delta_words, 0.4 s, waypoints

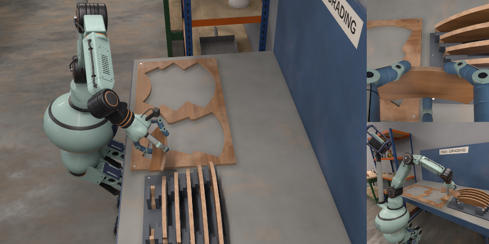R -121 945 1007, 62 78 9, -34 38 -86, 68, tips 0 -39 146, 31 19 145, -44 24 147. Base. Camera 1115, -3 65 76, 100 5 0

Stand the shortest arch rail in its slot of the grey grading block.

R left 31 up 7 near 97 cw 1 tipright 25 close 15t499508498i491502498m520486496
